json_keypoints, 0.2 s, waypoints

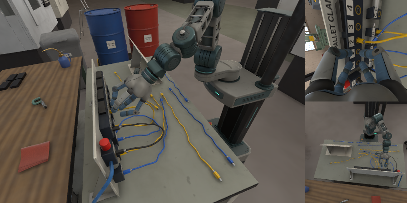R 721 203 247, 76 1 -65, -46 70 -54, 34, tips 0 -27 158, 27 0 158, 0 26 157, -28 0 158. Base. Camera 693 653 632, -18 -74 -65, -96 28 -6
{"arm": {"points": [629.0, 202.4, 324.9, 733.1, 184.1, 262.0, 708.1, 222.2, 232.8], "thumb": [0.0, -26.8, 157.9], "index": [26.5, 0.0, 157.6], "middle": [0.0, 26.3, 157.1], "ring": [-27.6, 0.0, 157.8]}, "base": [0.0, 0.0, 0.000]}

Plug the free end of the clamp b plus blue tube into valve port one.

{"arm": {"points": [612.8, 211.3, 343.5, 716.2, 193.2, 279.6, 691.2, 230.9, 250.9], "thumb": [0.0, -26.6, 157.9], "index": [26.6, 0.0, 157.7], "middle": [0.0, 26.4, 157.1], "ring": [-26.4, 0.0, 157.7]}}
